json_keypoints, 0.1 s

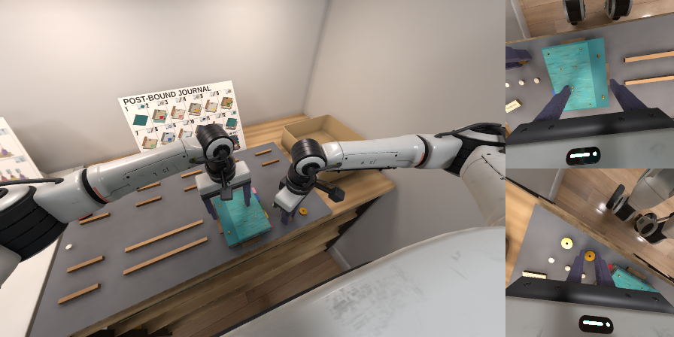R 345 -224 30, 0 0 -100, -44 90 0, 23. L 424 -59 56, 0 -3 -100, -6 100 -3, 98. Base. Camera 145 -28 527, 64 -24 -73, -35 -94 0
{"right": {"points": [344.8, -223.5, 149.7, 354.3, -243.1, 29.7, 335.4, -204.1, 29.7]}, "left": {"points": [424.5, -56.0, 175.6, 420.9, -0.4, 54.0, 427.6, -118.2, 57.3]}, "base": [0.0, 0.0, 0.000]}

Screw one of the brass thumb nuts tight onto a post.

{"right": {"points": [345.1, -222.0, 178.5, 353.2, -237.8, 58.6, 337.5, -206.2, 58.5]}, "left": {"points": [426.3, -43.1, 197.0, 424.2, -7.1, 76.1, 428.6, -84.9, 78.0]}, "base": [-0.1, 0.0, 0.000]}
